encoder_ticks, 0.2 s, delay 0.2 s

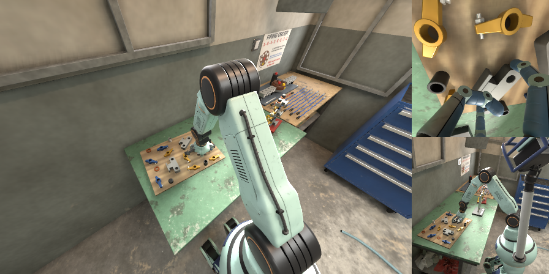R joints 12 31 114 -10 15 33, 451 -123 23, 16 -11 -98, 80 -56 20, 93, tips 0 28 100, 59 34 147, -59 34 147. Torso joints 241. Base. Head -37 47. Camera 38 162 709, 55 -42 -73, -61 -80 0
2185,2401,3350,1933,2218,2420,93,0,28,100,59,34,147,-59,34,147,241,0,0,2048,1623,2579

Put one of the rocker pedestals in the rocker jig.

2185,2401,3350,1933,2218,2420,75,0,28,100,45,29,147,-46,28,147,241,0,0,2048,1624,2579
